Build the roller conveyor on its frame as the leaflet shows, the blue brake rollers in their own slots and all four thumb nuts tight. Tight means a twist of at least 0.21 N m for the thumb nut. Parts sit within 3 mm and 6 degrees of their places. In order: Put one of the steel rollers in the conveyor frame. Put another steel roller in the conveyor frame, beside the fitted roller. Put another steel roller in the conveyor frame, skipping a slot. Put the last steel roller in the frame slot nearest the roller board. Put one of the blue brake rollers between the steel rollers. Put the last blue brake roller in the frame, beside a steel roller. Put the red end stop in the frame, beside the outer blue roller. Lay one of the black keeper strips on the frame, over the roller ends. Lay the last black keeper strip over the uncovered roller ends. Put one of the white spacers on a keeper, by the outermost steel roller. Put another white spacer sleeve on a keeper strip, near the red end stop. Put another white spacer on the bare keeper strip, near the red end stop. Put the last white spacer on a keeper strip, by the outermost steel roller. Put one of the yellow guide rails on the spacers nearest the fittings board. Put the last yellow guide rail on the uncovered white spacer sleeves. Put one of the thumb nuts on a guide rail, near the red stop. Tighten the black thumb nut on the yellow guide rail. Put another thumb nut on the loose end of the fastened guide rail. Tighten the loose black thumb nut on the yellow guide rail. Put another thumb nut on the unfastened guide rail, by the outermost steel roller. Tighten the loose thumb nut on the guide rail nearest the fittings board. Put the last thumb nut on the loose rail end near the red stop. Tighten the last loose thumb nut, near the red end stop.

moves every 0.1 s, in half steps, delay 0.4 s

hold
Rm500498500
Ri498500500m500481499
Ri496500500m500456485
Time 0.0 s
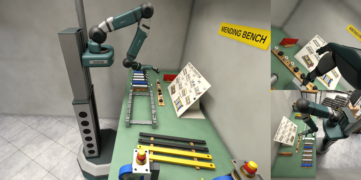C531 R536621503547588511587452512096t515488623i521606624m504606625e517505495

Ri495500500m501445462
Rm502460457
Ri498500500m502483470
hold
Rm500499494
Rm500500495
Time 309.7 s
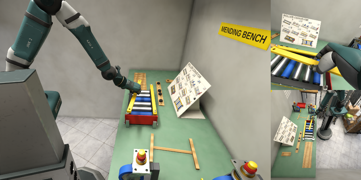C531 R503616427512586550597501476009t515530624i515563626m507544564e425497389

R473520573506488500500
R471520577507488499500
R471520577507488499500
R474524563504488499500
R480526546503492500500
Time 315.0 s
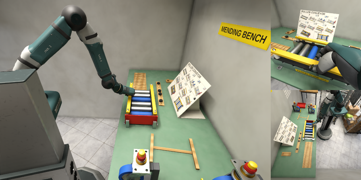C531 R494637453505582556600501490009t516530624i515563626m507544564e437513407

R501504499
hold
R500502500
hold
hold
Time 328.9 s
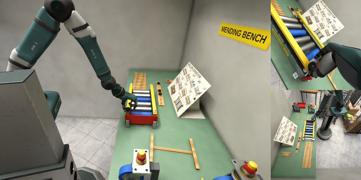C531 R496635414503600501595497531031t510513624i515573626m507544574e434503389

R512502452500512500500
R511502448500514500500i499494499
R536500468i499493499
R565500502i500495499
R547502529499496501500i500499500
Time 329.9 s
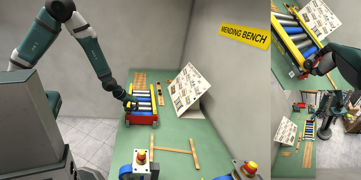C531 R498635409502600500596498526025t512519624i515573625m507544574e435503387

R456498465500504500500t501504500
R495498457500510500500t499500500
R512502452499512501500
R511500448500514500500t499499500i499494500
R535500470i500493500
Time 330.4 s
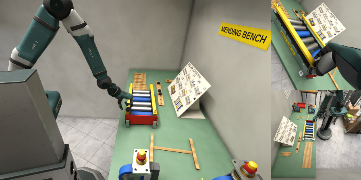C531 R488635414503600501595497533024t517520624i515574625m507544574e431501390

R565500502
R547502529499496501500i500499500
R507500543499490501500i500501500
R485496551500488500500
R483498552501488499500
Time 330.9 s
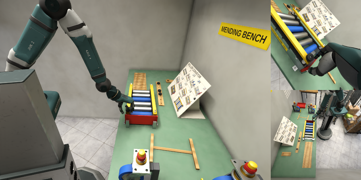C531 R494635405503600501597497524024t516520624i515573626m507544574e432501386

R464500526t508507500
R439500491t506509500
R457498466500504500500t502504500
R497498462500508500500t499500500
R516502474
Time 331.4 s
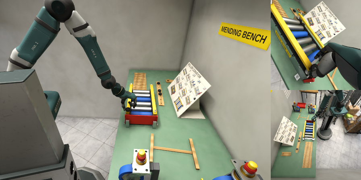C531 R495635416503600501594497533029t513515624i515574626m507544574e434503391

Ri499495499
R499500493500502500500i499495499
Ri500494499
Ri500493499
R499500490500502500500i500492499
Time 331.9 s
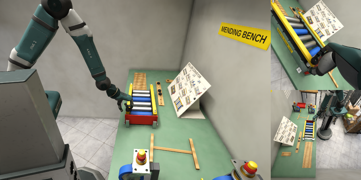C531 R490635410503600500596497529025t516520624i515577626m507544574e431501389

R496498470500506500500i500492499
R505498462500510500500
R542500480i501491499
R565500510i501497500
R540500534499494501500i500503501
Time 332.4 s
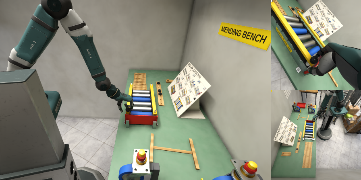C531 R490635409503600501596497528026t516520624i514577625m507544574e432501388

R499500545500490500500i500504501
R485498553500488500500
R480500549501488499500t508502500i500502500
R457500522t510507500i500501500
R440500486t507508500
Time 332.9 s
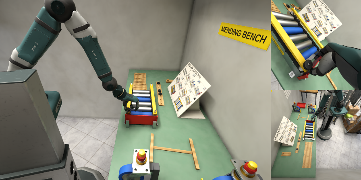C531 R498635409502600500596498527024t511519624i515572625m507544574e434503387

R464498462500506500500t501503500
R502498456500510500500t498500500
R514502451500514503500
R514502451500512503500i499494499
R542500474500508500500i499493499
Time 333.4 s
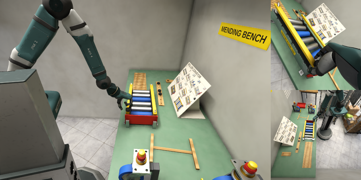C531 R488635413503600501594497533024t518520624i515575626m507544574e431501390

R565500507i500497500
R540502534500494500500i500501500
R499500545500488500500i500501500
R483496552500486500500
R480498549501488499500t507503500
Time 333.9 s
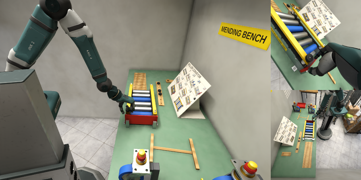C531 R495635405503600501597497524024t515520624i515573625m507544574e433501386

R458500520t509507500
R441500484500500500500t506508500
R464498462500506500500t501503500
R501498458500510500500t498500500
R512502452500514500500
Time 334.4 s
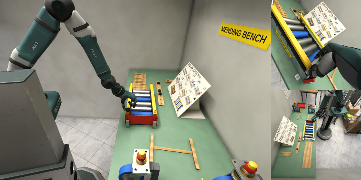C531 R495635415502600500595498532030t512514624i515574625m507544574e433503391

R514502451500512500500i499494500
R543500476500508500500i500493500
R565500507499502501500i500497500
R540502534499494501500i500500499
R499500545500490500500i500501500
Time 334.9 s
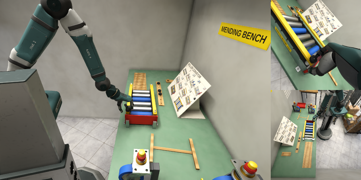C531 R490635408503600501596497528026t516520624i515579626m507544574e431500388

R483496552501488499500
R480498549501488499500t508503500
R458500520t509507500
R441500484500500500500t506509500
R464498462500506500500t501503500
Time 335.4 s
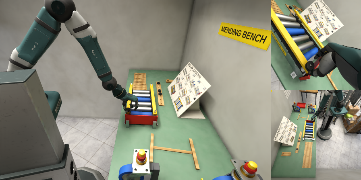C531 R497635410502600500596498528026t509517624i515573625m507544574e434503388

R501498458500510500500t499500500
R512502452500514500500t498499500
R514502451500512500500t498499500i499494499
R543500476500508500500t499499500i500493499
R565500507499502501500i500498500
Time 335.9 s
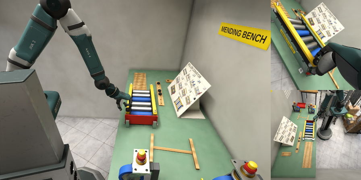C531 R488634412503600501595497532024t517521624i516577626m507544574e431500390

R540502534499494501500
R499500545500490500500i500501500
R483496552501488499500
R480498549501488499500t508503500
R458500520t509508500
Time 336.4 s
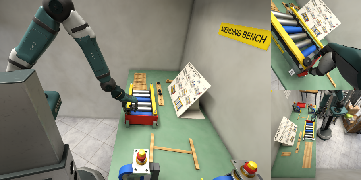C531 R498635407502600500597498525024t515520624i515573625m507544574e434502387

R441500484500500500500t506509500
R464498462500506500500t501503500
R501498458500510500500t499500500
R512502452500514500500t498499500
R514502451500512500500t498499500i499494500
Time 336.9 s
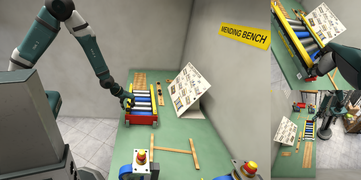C531 R491635415503600500594497533025t516519624i515574625m507544574e432502391

R543500476500508500500i499494500
R566500509499502501500i500498500
R540500534499494501500
R499500545500490500500i500501500
R483498552501488499500
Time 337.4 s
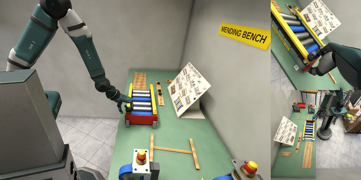C531 R491635405503600501597497525024t515520624i515574626m507544574e432500387

R480498549501488499500t508502500
R458500520t510508500
R440500486500500500500t507510500
R464498462500506500500t502503500
R502498462500510500500t499500500
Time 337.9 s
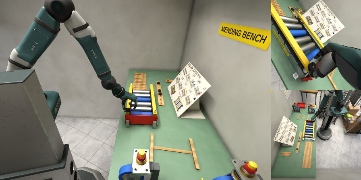C531 R496635414502600500595498531032t509512624i515574626m507544574e434503390

R513502476
R506502489t498499500i500494499
hold
Ri500494499
R500500489496498498500i500493499
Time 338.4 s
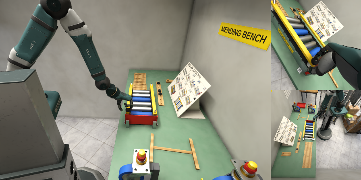C531 R489635411503600501595497530026t517521624i515578626m507544574e431501389

R499498470487490495500i500493499
R511498465479480492500i500493499
R545500495478472491500i500493499
R563500528479468490500i500498500
R529502545482466490500i500503501
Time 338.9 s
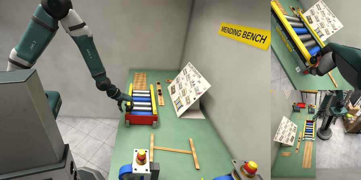C531 R490635409503600500595497530025t515520624i515577625m507544574e432501388

R483500546485466490500
R463498549486466488500
R465498544490472490500t506502500i500501500
R470500518t508507500
R476500487499500499500t506510500
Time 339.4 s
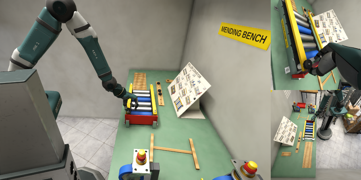C531 R498635411514598483584497555024t512519624i515572625m507544574e434503389

R492500472500506500500t502505500
R506500475500506500500t499501500
R515500483500506500500t498499500
R513500488
R506500492500502500500t499499500
